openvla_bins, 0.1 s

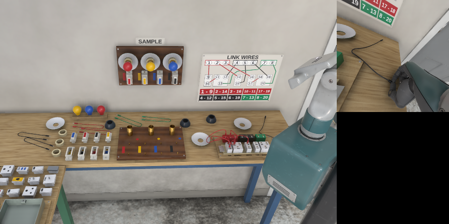R 636 166 1537, -20 71 68, 24 -63 74, 0, tips 17 39 105, 19 53 107, 7 45 63, -10 43 56, -22 42 51. Base. Camera 1916, 3 -78 -63

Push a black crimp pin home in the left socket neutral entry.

128 128 128 128 128 128 0 128 128 128 128 128 128 128 128 128 128 128 128 128 128 128 128 128 128
